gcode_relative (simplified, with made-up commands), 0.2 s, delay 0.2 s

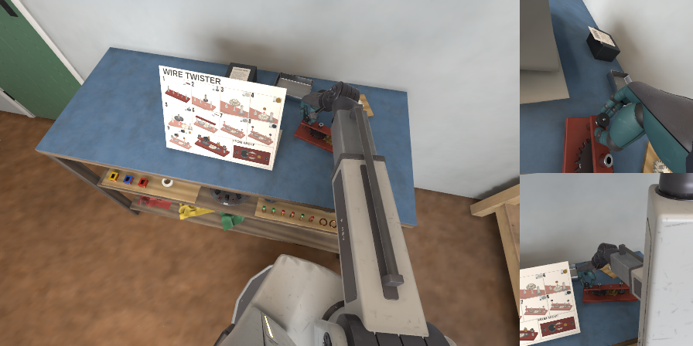R 615 406 920, -1 -1 -100, 49 87 -2, 27, tips 15 27 122, 24 69 123, 6 69 123, -9 31 78, -18 32 69. Base. Head 34 63. Camera 6 208 1663, 37 26 -89, 57 -82 0

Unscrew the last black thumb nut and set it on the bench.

G91 G1 X0.2 Y0.1 Z0.7 A0.0 B0.0 C-0.5 S5.9
M100 (thumb) 0.0 1.5 0.0
M100 (middle) 0.0 -1.7 0.0
